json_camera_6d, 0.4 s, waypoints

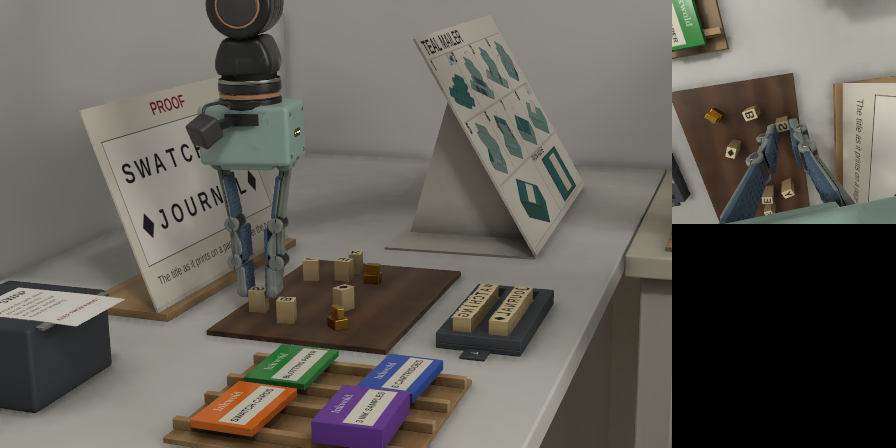R -80 54 1173, 3 97 24, -97 -3 25, 18. Camera 377, -3 -97 -24
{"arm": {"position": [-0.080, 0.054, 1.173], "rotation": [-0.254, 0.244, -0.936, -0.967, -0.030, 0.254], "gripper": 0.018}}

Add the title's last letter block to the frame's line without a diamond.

{"arm": {"position": [-0.080, 0.047, 1.171], "rotation": [-0.254, 0.244, -0.936, -0.967, -0.030, 0.254], "gripper": 0.011}}
